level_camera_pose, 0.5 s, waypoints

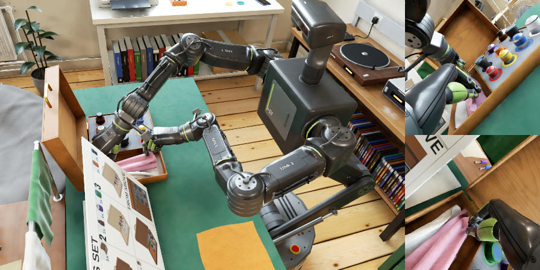R -243 824 704, -9 99 7, -79 -3 -61, 0, tips 14 41 125, 25 49 125, 5 48 126, -10 43 56, -22 42 51. L -113 816 756, -47 87 -14, 88 48 0, 0, tips 15 -45 125, 26 -50 126, 6 -52 128, -10 -42 56, -22 -42 51. Base. Camera 1635, 5 69 72, 100 -8 0
R439706426491599507421497439000t500500500i500500500m500500500r500500500l500500500 L472704439453587486588548500000t500500500i500500500m500500500r500500500l500500500 B500500500

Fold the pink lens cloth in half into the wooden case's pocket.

R439706427491599508421498439000t502518494i497492497m500493496 L472704440t502483494i495510497m500512494
